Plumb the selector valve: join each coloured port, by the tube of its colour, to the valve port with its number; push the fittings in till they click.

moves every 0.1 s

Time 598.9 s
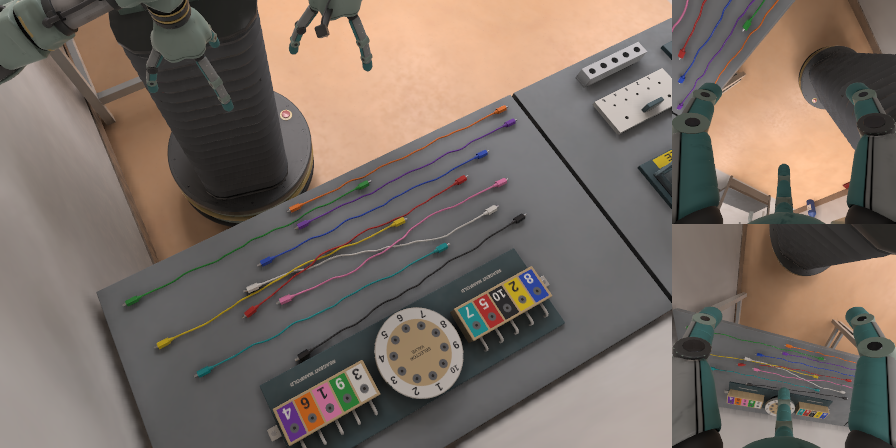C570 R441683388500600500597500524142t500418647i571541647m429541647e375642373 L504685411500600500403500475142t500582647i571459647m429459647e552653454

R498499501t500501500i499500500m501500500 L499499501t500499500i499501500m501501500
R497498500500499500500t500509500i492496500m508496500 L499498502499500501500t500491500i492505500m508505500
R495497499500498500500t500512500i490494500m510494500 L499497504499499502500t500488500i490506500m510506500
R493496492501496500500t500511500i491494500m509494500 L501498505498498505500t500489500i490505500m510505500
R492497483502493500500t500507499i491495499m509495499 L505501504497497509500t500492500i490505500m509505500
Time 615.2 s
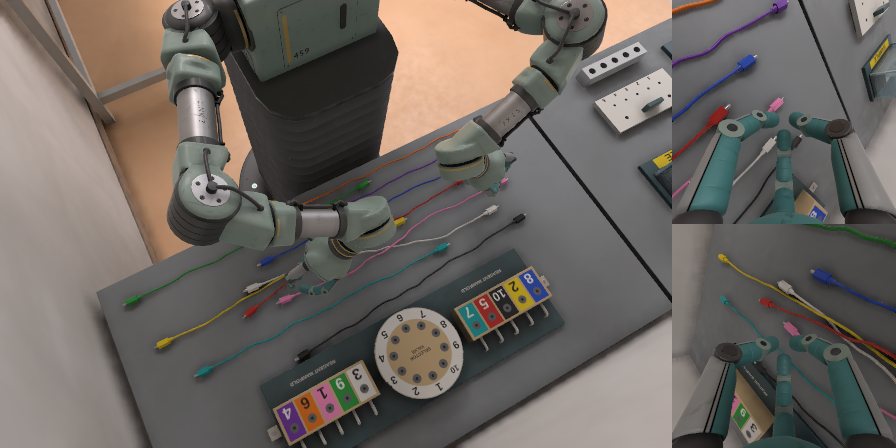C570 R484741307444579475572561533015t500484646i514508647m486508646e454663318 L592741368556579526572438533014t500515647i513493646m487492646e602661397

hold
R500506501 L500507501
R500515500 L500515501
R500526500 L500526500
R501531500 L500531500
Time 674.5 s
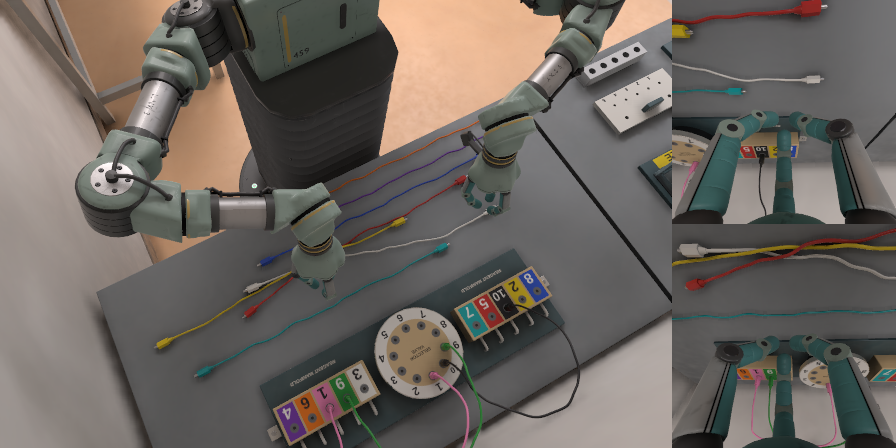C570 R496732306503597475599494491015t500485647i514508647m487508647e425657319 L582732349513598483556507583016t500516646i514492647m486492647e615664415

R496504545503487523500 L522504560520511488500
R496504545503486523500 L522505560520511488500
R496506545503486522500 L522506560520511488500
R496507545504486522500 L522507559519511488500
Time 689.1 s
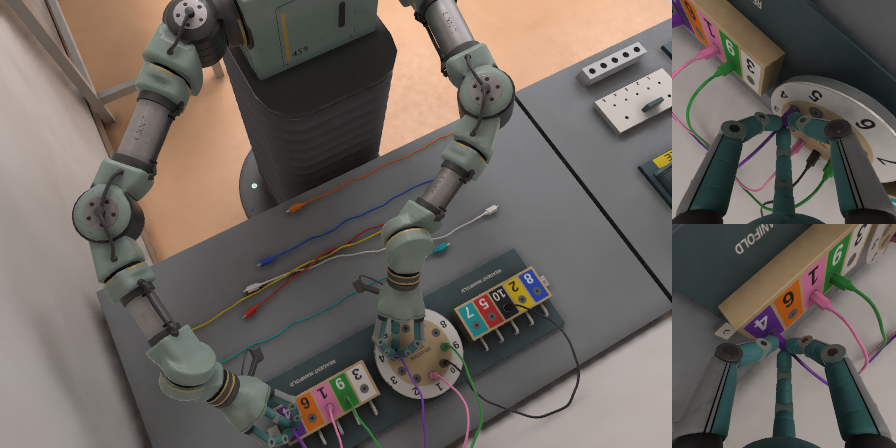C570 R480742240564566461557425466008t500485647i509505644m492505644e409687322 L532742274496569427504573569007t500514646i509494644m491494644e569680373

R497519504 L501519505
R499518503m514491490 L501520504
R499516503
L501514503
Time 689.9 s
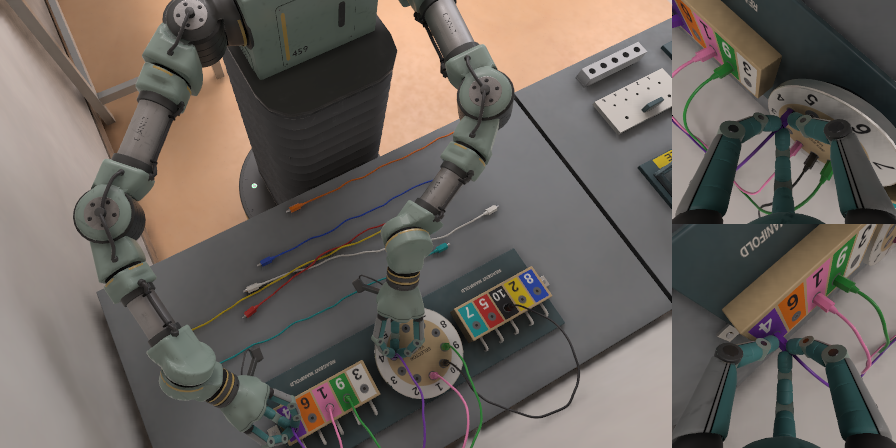C570 R480743240564566461557425466008t500485647i510505644m492505644e409688322 L532743274496569428503572569007t500514646i509494644m491494643e569682373

R504495500 L500495498
R503494501 L500494499
L501494500
hold
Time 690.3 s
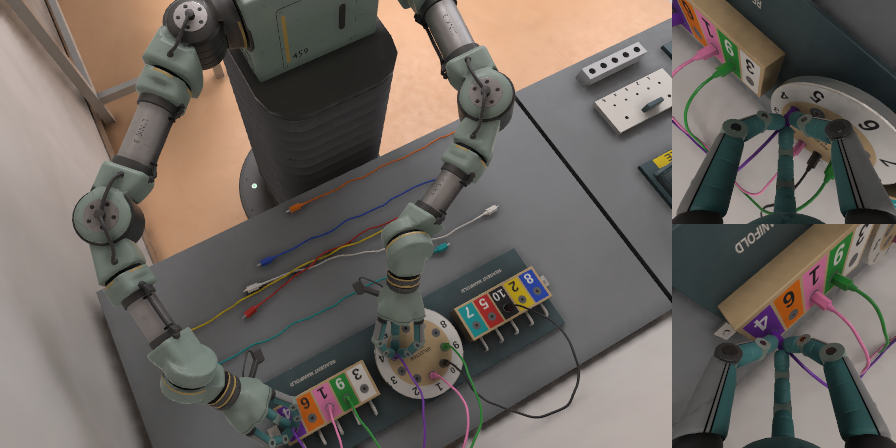C570 R481742239563567462558426466007t500483647i510502644m492501644e410687322 L531743273496570429503571570006t500516647i509498643m491498643e568680373

R501496502 Lt500497499i488503493
Lm513503493
Rt500502499
Ri487499494m514496491 Lm513502493
hold
hold
R501496502
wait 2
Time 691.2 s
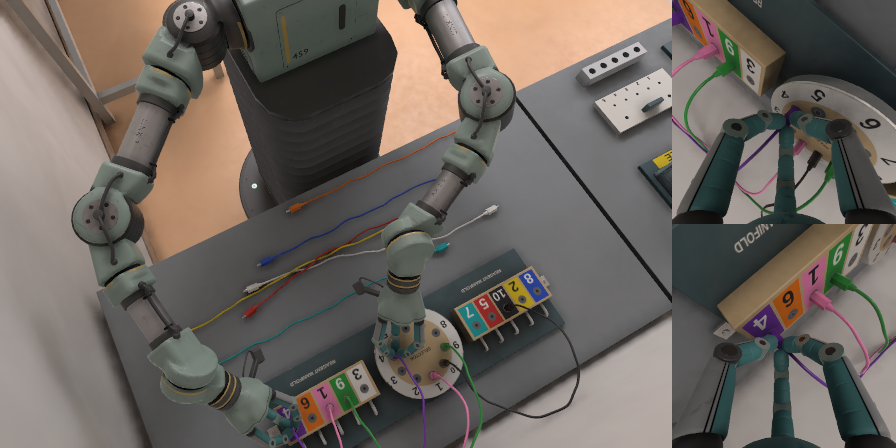C570 R481742239563568462558426466007t500483647i510501644m492501643e409686322 L532742273496570429504571570007t500516647i509499643m492499643e569680373

Ri505507503m493509503 Lt500499499i505493504m494492504
Ri506509504m492510504 Li506491505m493491505
Ri506510504m491511505 Li506490505m492490505
R500497503t500502499i503504501m496504502 L500499503i503496502m496497502
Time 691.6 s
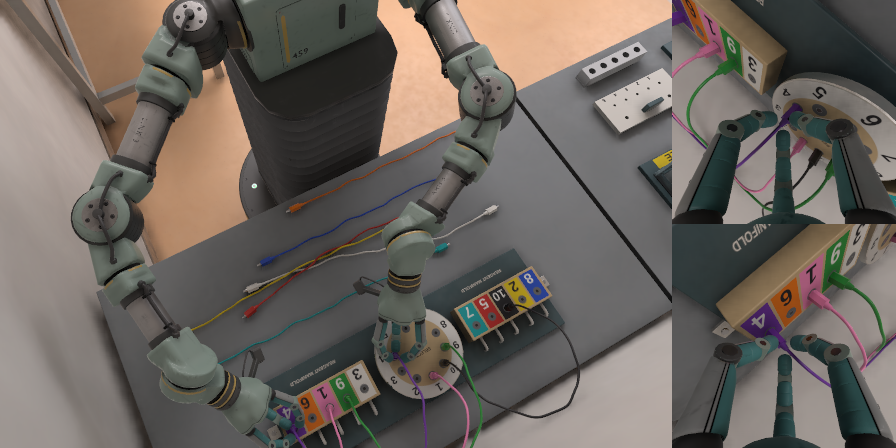C570 R481741239563567462558426466019t500484647i515510648m485510648e409686322 L532741273496570428504572570018t500516647i515490648m485490648e569679373

R497494505t500502499i499500500m500499500 L500495507500501500500i500501500m500501500
R493488509500499502500i498498499m502497499 L502489514502502499500i499502499
R487480518500497506500 L507480529505504497500i498502499m502502499
R483475528501494512500t500500501e483472504 L511475543510506494500e524461512
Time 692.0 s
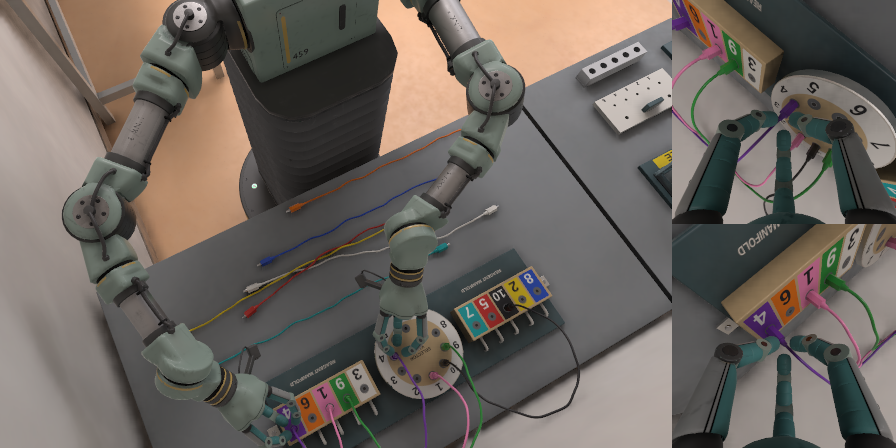C570 R479738241562569463561428467015t500486646i513508647m486508647e407684323 L533739277496572430506570571016t500515646i514492647m486492647e572677374

R483475534501491517500t500499501e484467505 L515475553515508491500e525457514
R485478537501489520500 L518479556518510490500e522457515
R487484536501488522500 L519484555520512489500
R489489535502487522500 L520489553520512488500
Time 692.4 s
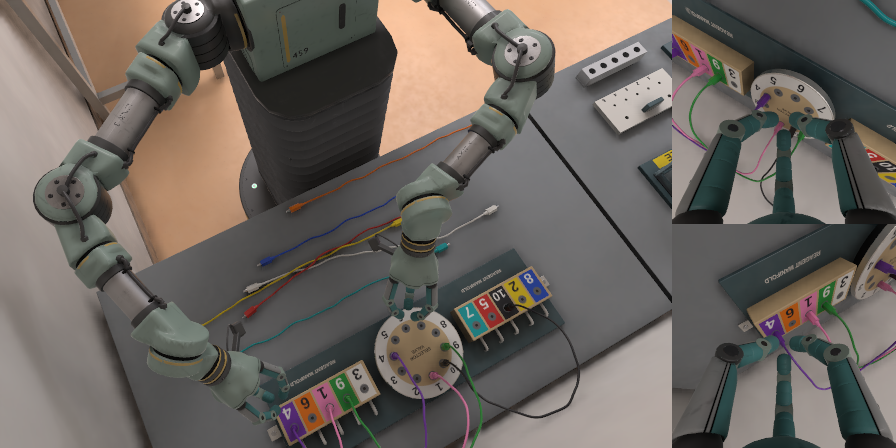C570 R474733252550581470577442474015t500485647i513508647m486508647e401674325 L538733293498583444521555581015t500515646i513492647m487492647e580663379

R491492534502487523500 L520492551521512488500
R493494533502488522500 L520494550521512488500
R494495533501488522500 L520496549521512488500
R495496532501488522500 L520497549521513488500
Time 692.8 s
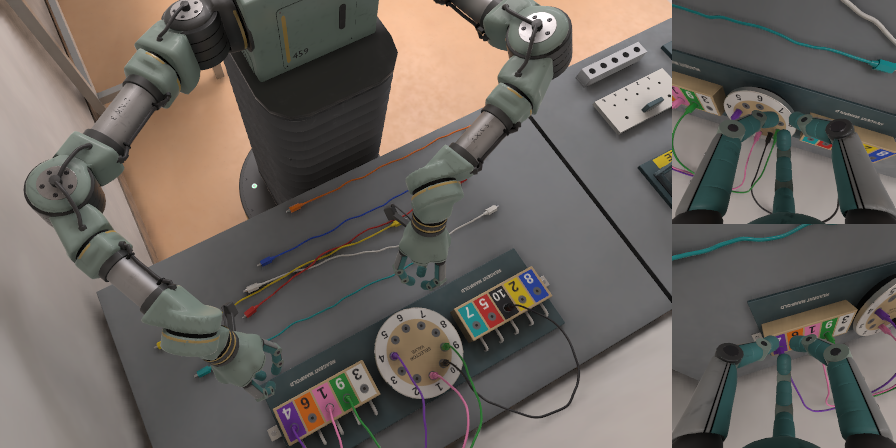C570 R471731262534591477591462484015t500485647i513508647m486508647e401668325 L544731308503593463537533587015t500515646i513492647m487492647e584655383

R495497532501487523500 L520499548521512488500
R496499532501487523500 L520500547521512488500
R496501531501488523500e518482495 L520501547520512489500
R496502531501488522500 L520502546520512489500
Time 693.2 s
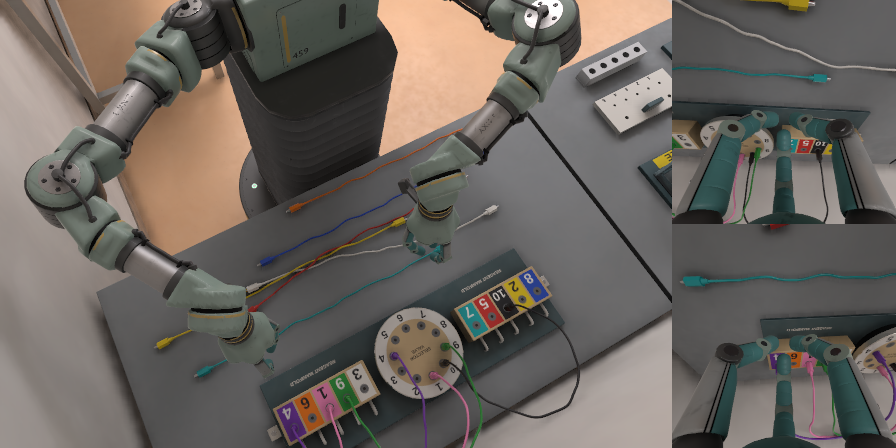C570 R469732272514597481599485497015t500485647i513508647m486508647e404663325 L550732323511598483551509585015t500515646i513492647m487492647e585650386

R496502531501488522500 L520503547520512488500
R496503532502488522500 L520505547520512488500
R496505532502488523500 L520506547520512488500
R495507531501487523500 L520507546520512488500
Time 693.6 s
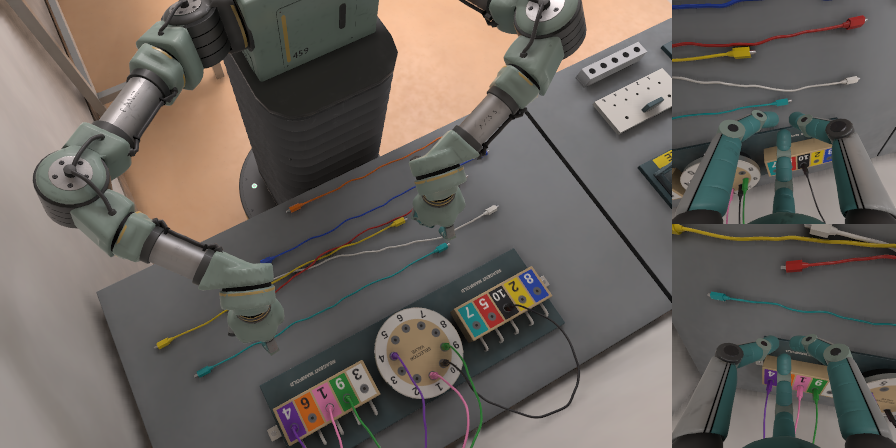C570 R467734281493598483599509509015t500485647i513508647m486508647e409658323 L557734338522597501561485578015t500515646i513492647m487492647e585647387

R495509531501487523500 L521509546520511488500
R496510531501487522500 L520511546520512488500
R496513532501488522500e532498492 L520514546520511488500
R496516532501488522500e533505491 L519517546520512488500
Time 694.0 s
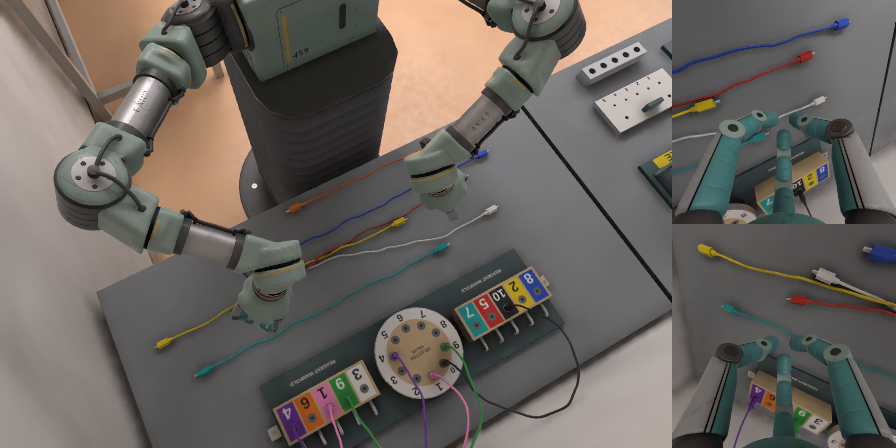C570 R465737290473594481592531523015t500485647i513508647m486508647e417655321 L563737352536592517567462564015t500515646i513492647m487492647e584647386

R496522532501488522500e537511490 L519523545520512488500
R497527531501488521500e537518490 L517528543519511489500
R499533528501490518500e534527490 L513533536516509490500e496533487
R501535523501492514500e531530491 L508535528513507493500e498539488
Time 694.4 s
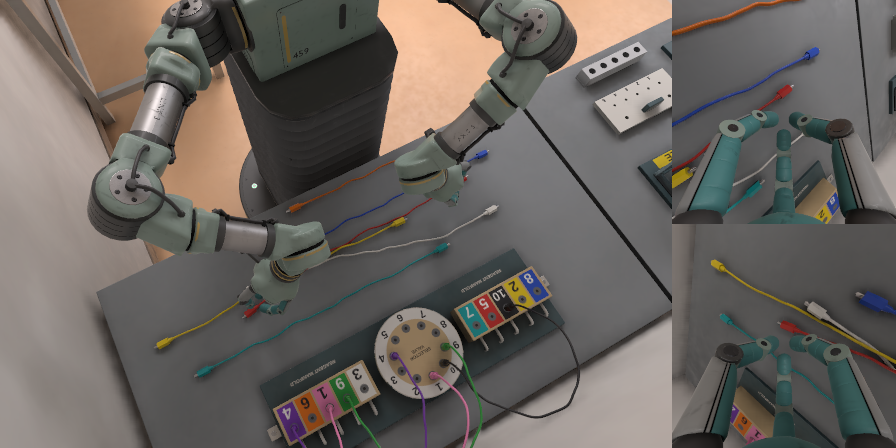C570 R463746299455587478580550534015t500485647i513508647m486508647e427659319 L569746365548582530568443547015t500515646i513492647m487492647e582651383

R502530516501495509500e524528493 L504531517508505495500
R503523511 L501523509
R502513507500499502500 L500514504
hold
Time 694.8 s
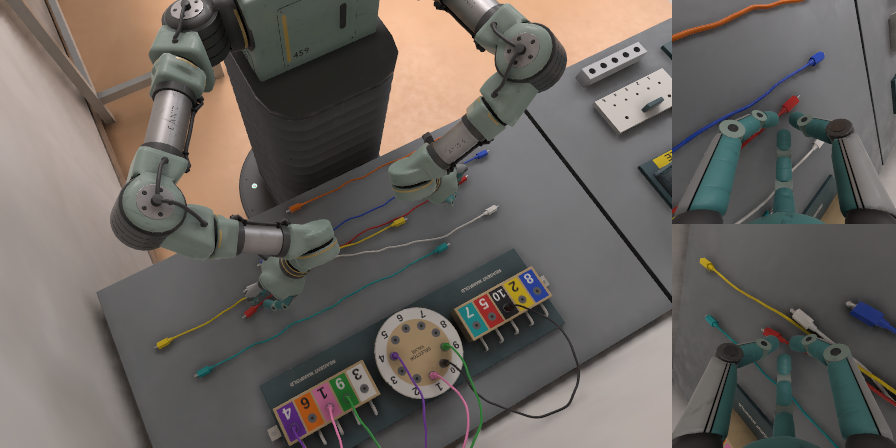C570 R464753302451584477576554537015t500485647i513508647m486508647e433666317 L569753367552579532567439541015t500515646i513492647m487492647e581660381

R500501502
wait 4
R500499500
L501499500
hold
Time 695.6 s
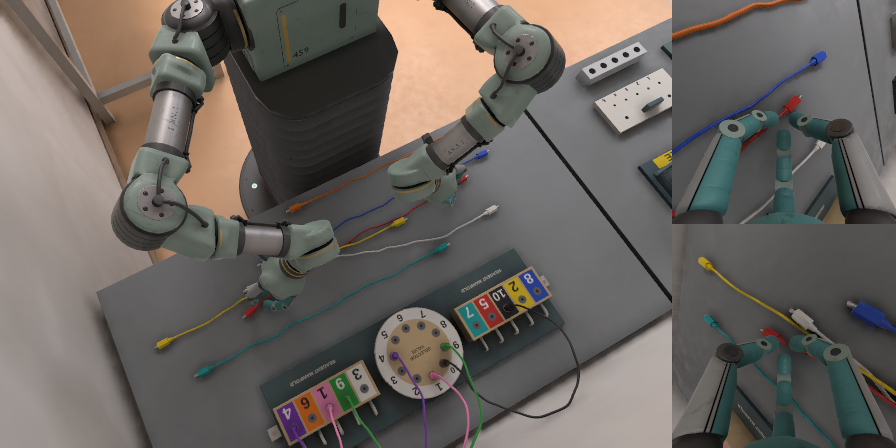C570 R464754302451584477576554536015t500485647i513508647m486508647e433666317 L569754367552579532567439542015t500515646i513492647m487492647e581661380

R500499501
L500499501
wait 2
R497499499500498500500 L504499505500499500500
R493501495500496500500 L508501508
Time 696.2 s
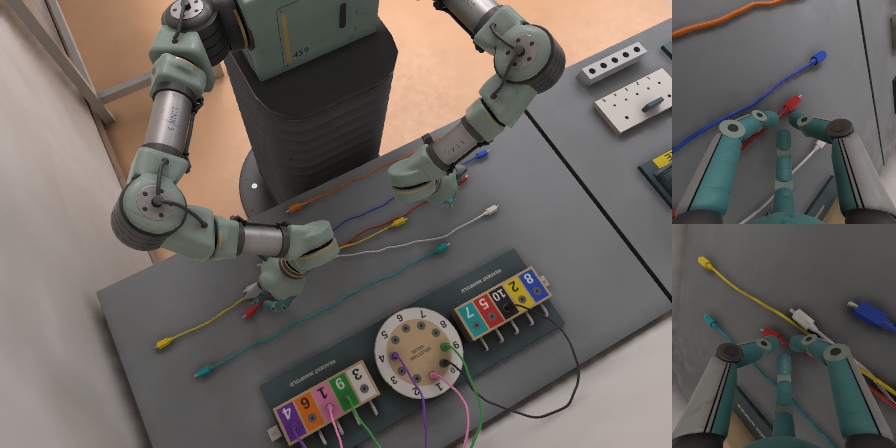C570 R463754301451584476575554537015t500485647i513508647m486508647e433666317 L570754368552579533567439542015t500515646i513492647m487492647e581661380

R489506492500494500500 L513506511e516512508
R487511490500494500500 L515511512500499499500e519521509
R489514493499495500500 L512514510e516524507
R493512496 L508513506e510519504
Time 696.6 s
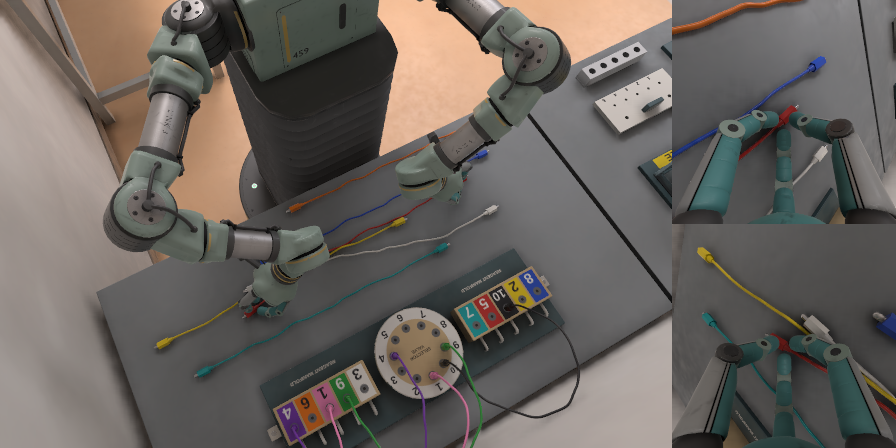C570 R460757298453584474573554541015t500485647i513508647m486508647e429670317 L574757371552579533566438542015t500515646i513492647m487492647e586665383

R497507499 L504508503500499500500e504513501
hold
Lm499498501
R499503501i502502501m499502501 Li502497501
Rm499503501 Li502496501m498497501
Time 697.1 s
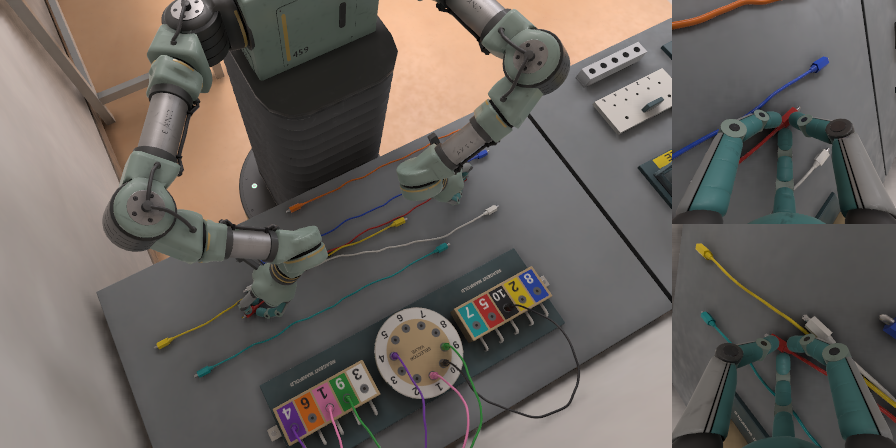C570 R460758298453584472573554542013t500484647i512506646m487506646e428671317 L574758371552579534566438543012t500515646i512495646m488495646e587667383

Ri502503502 Lm498496501
Rt500500499i502504502m498504502 Li502495502m497496502
Li488505496m513506495
Rt500501499i503505502m498505502 Li481509487m519509487
Ri503505503 Li484508488m517508488
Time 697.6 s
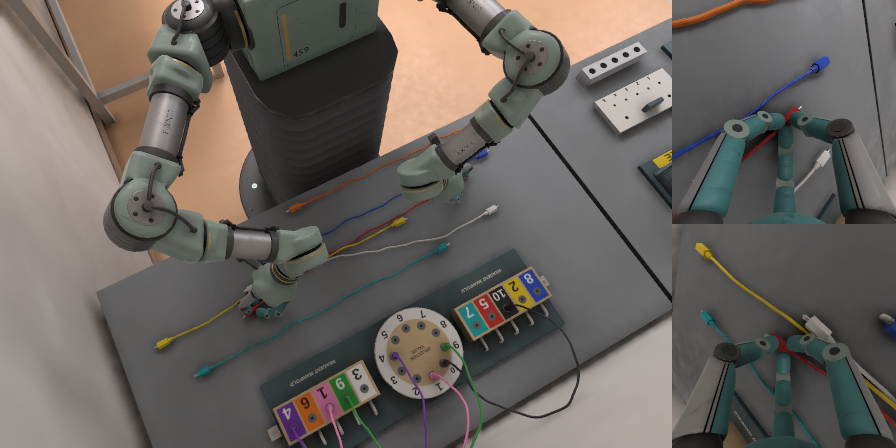C570 R460758298453584472573555542013t500484646i513505645m488506645e428671317 L574759371552579534566438543007t500517647i509499643m492498643e587667383

Rt500501500i503506503m497506503 Li486504491m514505491
Lt500497500i487502493m513503492
Ri503507503m497507503 Lt500497499
Rm496507503
hold
Ri504508503m496507503
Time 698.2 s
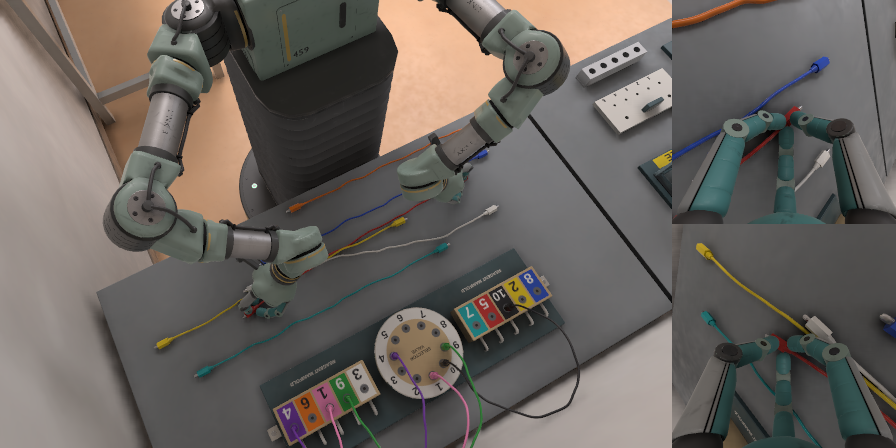C570 R460758298453584472573555542013t500485646i512506646m488506646e428671317 L574759371552578534566438543007t500517647i509499643m492499643e587667383

Rm495508503
hold
Ri504509503
Ri504509504m495509504
Ri505509504
Rm494509504
hold
Ri502505502m497506502
